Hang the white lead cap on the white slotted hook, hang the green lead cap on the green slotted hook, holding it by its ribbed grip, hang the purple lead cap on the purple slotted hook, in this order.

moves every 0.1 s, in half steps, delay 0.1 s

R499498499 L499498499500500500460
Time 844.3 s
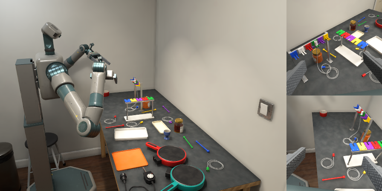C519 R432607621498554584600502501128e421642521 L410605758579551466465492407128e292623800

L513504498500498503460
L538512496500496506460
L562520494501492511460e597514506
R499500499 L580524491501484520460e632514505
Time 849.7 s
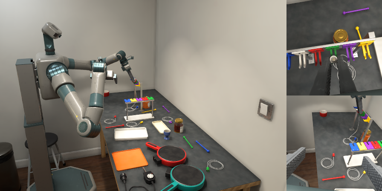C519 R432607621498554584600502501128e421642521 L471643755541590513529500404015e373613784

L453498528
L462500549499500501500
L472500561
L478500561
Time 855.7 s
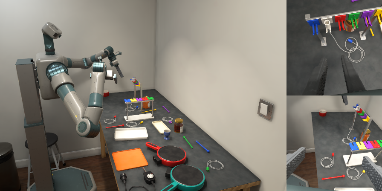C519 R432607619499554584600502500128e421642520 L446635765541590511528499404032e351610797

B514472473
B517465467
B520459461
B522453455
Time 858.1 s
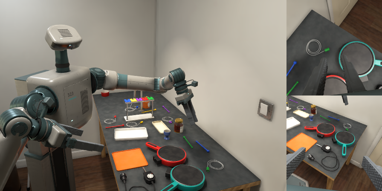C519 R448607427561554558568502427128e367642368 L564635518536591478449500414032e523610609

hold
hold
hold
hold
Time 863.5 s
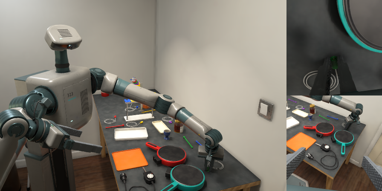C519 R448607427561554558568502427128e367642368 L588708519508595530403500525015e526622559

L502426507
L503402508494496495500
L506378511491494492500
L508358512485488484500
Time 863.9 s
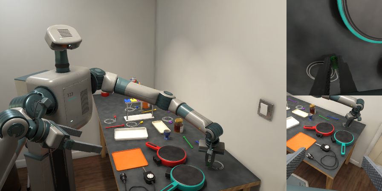C519 R448607427561554558568502427128e367642368 L589695520510595528403503524016e529615567

L508344512479484479500e512442586
L508336515472480475500
L509334516467478474500
L511332518466476472500
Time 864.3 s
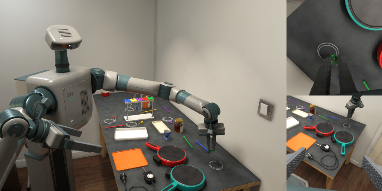C519 R448607427561554558568502427128e367642368 L591669522520596517403518514015e530605583

L511332515463476472500
L511330515462476474500
L511332515460476475500
L511330515459476477500
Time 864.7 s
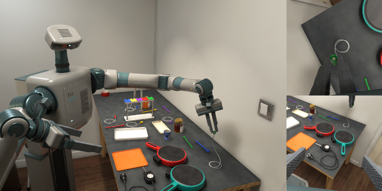C519 R448607428561554558568502427128e367642368 L593641524534594501406534495015e528596597

L511330515456478477500
L511330515455478479500
L511328515453480480500
L511328515454480483500
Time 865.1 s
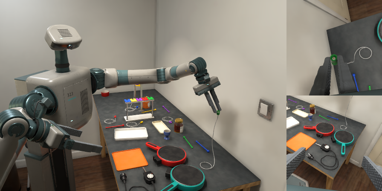C519 R448607428561554558568502427128e367642368 L595613526547586483414542472015e526588607

L511326515452480484500
L512326513450482485500
L511326515450482485500
L512326516448484486500
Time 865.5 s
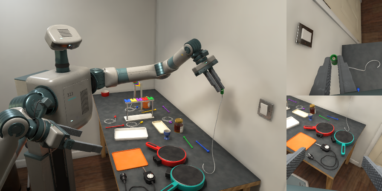C519 R448607428561554558568502427128e367642368 L597584528558574466422539452015e524582612

L509326516448486489500
L511324518447488490500
L511324521447488490500
L510326531447490490500
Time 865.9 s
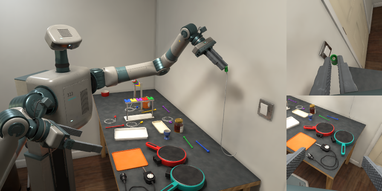C519 R448607428561554558568502427128e367642368 L599555531565558451428526435015e523575613

L509330541446492492500
L505356561452494494500
L502394582461496495500
L498436592471498496500
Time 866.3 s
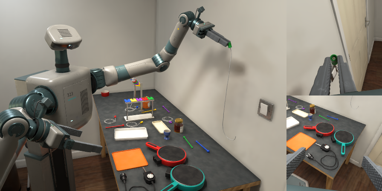C519 R448607428561554558568502427128e367642368 L601528538569540440432508427015e521571615

L496468592481498497500
L496488571489500498500
L495498541
hold
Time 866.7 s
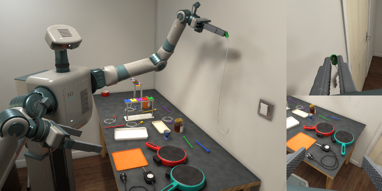C519 R448607428561554558568502427128e367642368 L601522552570532436433501426015e517573623

hold
hold
hold
L496496502
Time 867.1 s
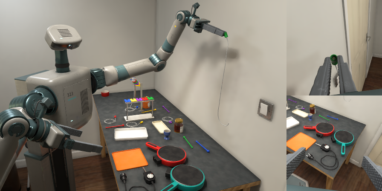C519 R448607428561554558568502427128e367642368 L601523553570531436433501426015e517573623

hold
hold
L496496499
hold
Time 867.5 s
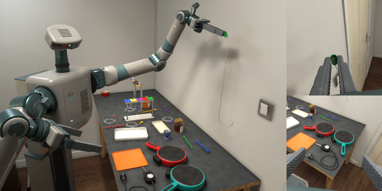C519 R448607428561554558568502427128e367642368 L601522553570531436433501426015e517573623

hold
hold
hold
hold
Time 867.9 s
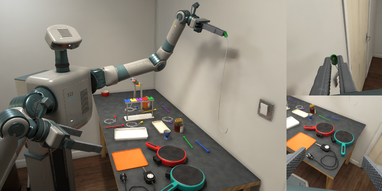C519 R448607428561554558568502427128e367642368 L600522553570531436433501426015e517573623

hold
hold
B500500504
B500500512
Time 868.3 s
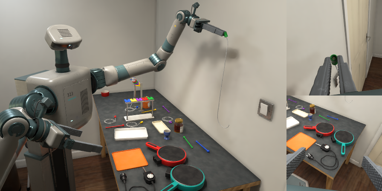C519 R448607428561554558568502427128e368642368 L600522553570531436433501426015e517573623

B500499522
B500499532
B499499542
B499499550
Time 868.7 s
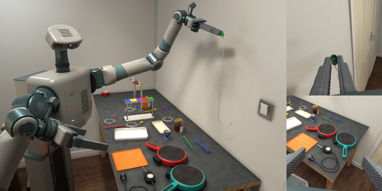C519 R454607432556554562573502432128e381642367 L597522568575531442438501421015e507573634

B499499558
B500499565
B500499571
B500498575
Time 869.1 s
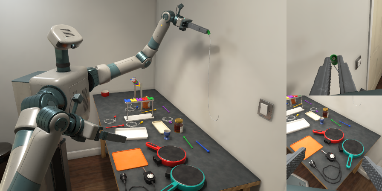C519 R466607443546554570583502444128e401642367 L588522599583531454451501413015e491573649

B499498579
B499498582
B499499584
B499499584
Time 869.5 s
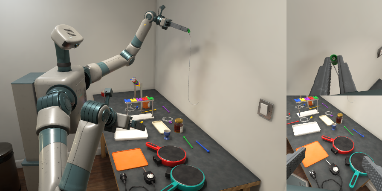C519 R482607463529554579593502464128e435642374 L564522643591531474472501404015e459573669

B499499583
B499498581
B499498577
B500498572
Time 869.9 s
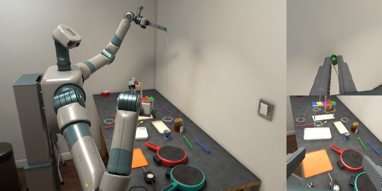C519 R493607491507554584600502490128e476642395 L524522686595531499499501400015e411573683

B500499567
B499499560
B499499553
B500499544
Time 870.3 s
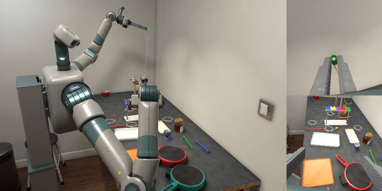C519 R497607511491554584600502509128e497642413 L491522709593531517517501402015e382573685

B500499535
B500500525
B500500516
hold
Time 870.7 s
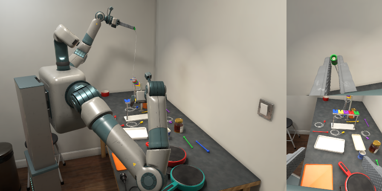C519 R497607521483554582598502519128e505642422 L472522717591531526527501404015e368573684

hold
hold
hold
hold
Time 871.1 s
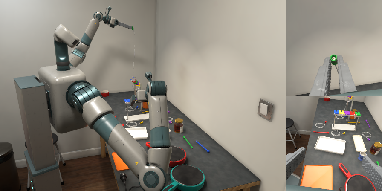C519 R497607522483554582598502519128e505642422 L471522718591531526527501404015e368573684

hold
hold
hold
hold
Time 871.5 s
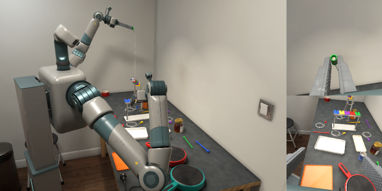C519 R497607522483554582598502519128e505642422 L471522718591531526527501404015e368573684

hold
hold
hold
hold
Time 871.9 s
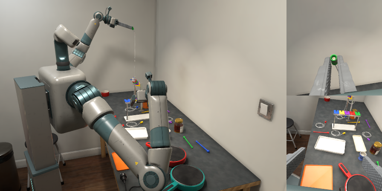C519 R497607522483554582598502519128e505642422 L472522718591531526527501404015e368573684

hold
hold
hold
hold
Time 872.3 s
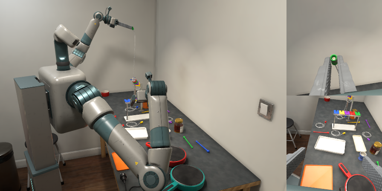C519 R497607522483554582598502519128e505642422 L471522718591531526527501404015e368573684

hold
hold
hold
hold
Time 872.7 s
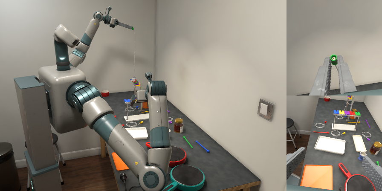C519 R497607522483554582598502519128e505642422 L471522718591531526527501404015e368573684

hold
hold
hold
hold
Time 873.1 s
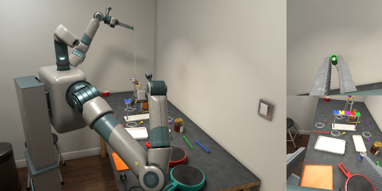C519 R497607522483554582598502519128e505642422 L471522718591531526527501404015e368573684

hold
hold
hold
L483498517
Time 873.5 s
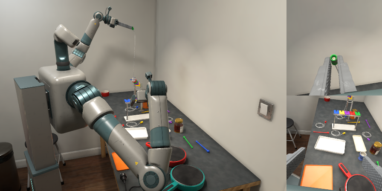C519 R497607522483554582598502519128e505642422 L471522718591531526527501404015e368573684

L465500536
L444504560
L431514578
L419534591
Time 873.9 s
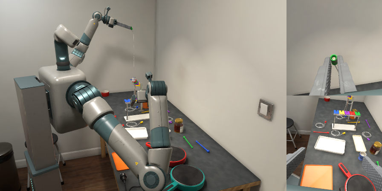C519 R497607522483554582598502519128e505642422 L466523724591531526527501404015e364573684

L415558598
L420588593500498500500
L432612579
L450634557500498500500
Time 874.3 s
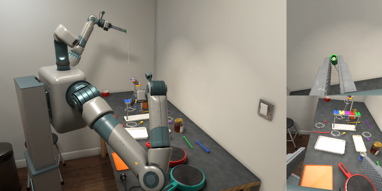C519 R497607522483554582598502519128e505642422 L453533740591531526527501404015e354581684

L464648538
L478656518
L488658508
L494660500
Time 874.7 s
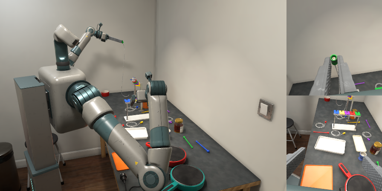C519 R497607522483554582598502519128e505642422 L447555747591531527528501404015e342591683

L497660497499500499500
L498662496
L498660496
L498662496
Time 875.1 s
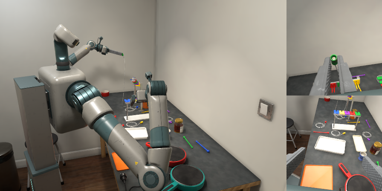C519 R497607522483554582598502519128e505642422 L447586748591530527529500404015e326601677

L500660497
L503662497
L506660500499498501500
L514656502
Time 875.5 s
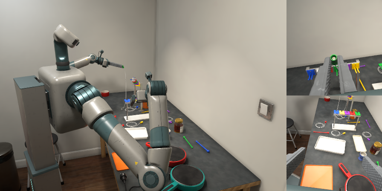C519 R497607522483554582598502519128e505642422 L447613748591530527528500404015e322609674

L523646504
L539616510500498500504
L555584514
L563548516
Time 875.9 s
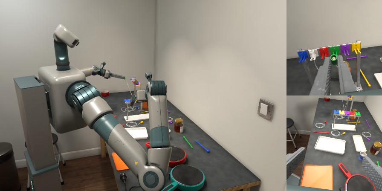C519 R497607522483554582598502519128e505642422 L452637749591531528529500404015e329621673

L557524514
L539506508
L517500502
hold
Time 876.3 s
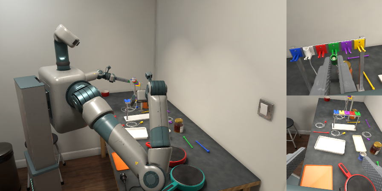C519 R497607522483554582598502519128e505642422 L461642752591531528529500404015e337625675

hold
hold
hold
hold
hold
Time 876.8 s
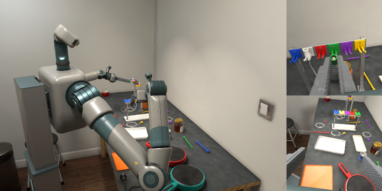C519 R497607522483554582598502519128e505642422 L461642752591531528530500404015e337625675

L501496499500502503500
L503496500499502507500
L506494500495500514500
L507494501494500522500
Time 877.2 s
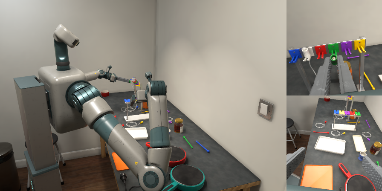C519 R497607522483554582598502519128e505642422 L462642752590534527529500404015e339624676

L510492501493500529500
L511492502491500535500
L513492503489500536500
L513492503489500536500
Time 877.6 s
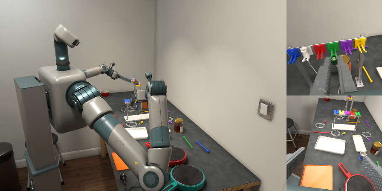C519 R497607522483554582598502519128e505642422 L464641753582551525529500404015e345617679

L513492503491500532500
L511492502493500526500
L507494501496500520500
L503494500497500513500
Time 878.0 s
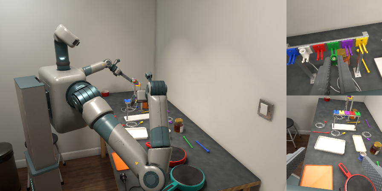C519 R497607522483554582598502519128e505642422 L466640753573565522528500404015e355612682

L500496497498500509500
L500496497
hold
L499498499
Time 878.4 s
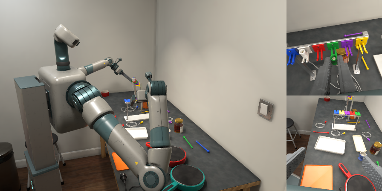C519 R497607522483554582598502519128e505642422 L466640753571568521528500404015e357611682

hold
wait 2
L506498500
L514500502
L526500504501498499500
